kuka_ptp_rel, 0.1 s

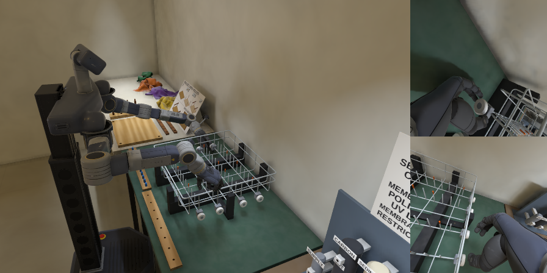R joints 81 100 -92 86 105 -57 13, 502 -412 222, -9 22 -97, 99 -9 -12, 46, tips 15 17 124, 24 77 126, 6 77 125, -10 40 66, -21 39 60. L joints 36 62 -80 35 127 -56 60, 674 166 71, 19 -98 0, -42 -8 90, 37, tips 14 -20 124, 24 -72 125, 6 -73 125, -10 -43 56, -22 -41 51. Torso joints 574. Base. Camera 264 -1349 986, 21 85 -48, 97 -23 0

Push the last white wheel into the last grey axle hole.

R: GRIP(45.8)
L: PTP_REL {A1 0.72, A2 0.05, A3 0.05, A4 0.30, A5 -0.19, A6 -0.47, A7 -0.06}
L: GRIP(45.7)
L: SET_index({index_x 0.0, index_y -1.2, index_z 0.1})
L: SET_ring({ring_x -1.0, ring_y -0.7, ring_z 3.3})
L: SET_little({little_x -0.1, little_y -0.8, little_z 2.2})
